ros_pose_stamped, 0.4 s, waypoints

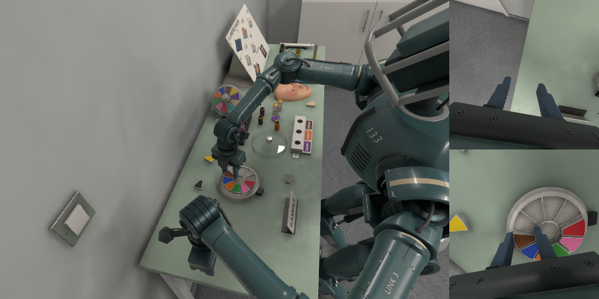R 510 8 840, 1 1 -100, -96 29 0, 37. L 450 368 971, 0 0 -100, 0 -100 0, 47. Base. Camera 305 584 1620, 24 -64 -73, -96 -26 -9
right_pose: {position: {x: 0.5099, y: 0.0076, z: 0.8399}, orientation: {x: -0.596, y: 0.803, z: 0.002, w: 0.005}}
right_gripper: {position: 0.0371}
left_pose: {position: {x: 0.4502, y: 0.3684, z: 0.9706}, orientation: {x: -1.000, y: 0.000, z: 0.002, w: 0.002}}
left_gripper: {position: 0.0475}
base: {forward: 0.0000, left: 0.0000, turn_left: 0.000}

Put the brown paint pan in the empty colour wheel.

right_pose: {position: {x: 0.5100, y: 0.0075, z: 0.8389}, orientation: {x: -0.596, y: 0.803, z: 0.003, w: 0.004}}
right_gripper: {position: 0.0481}
left_pose: {position: {x: 0.4500, y: 0.3685, z: 0.9703}, orientation: {x: -1.000, y: 0.000, z: 0.002, w: 0.002}}
